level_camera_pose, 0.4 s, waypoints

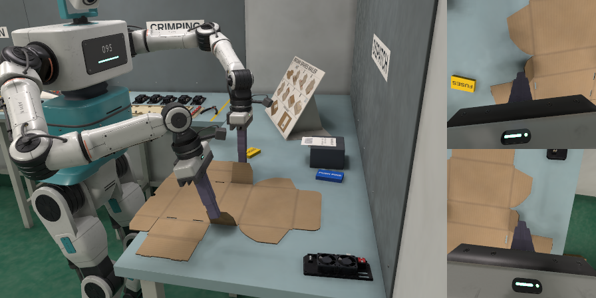R -48 499 804, 27 96 0, -25 7 -97, 0. L 36 502 1111, -1 100 -7, -25 -7 -97, 0. Base. Camera 564, -2 38 92, 100 5 0
R488625451527596500475507403000 L509626528499600493475493403000 B500500500

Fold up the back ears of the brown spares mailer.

R491625461530594514476522405001 L506625517495598479476478406000 B501500500
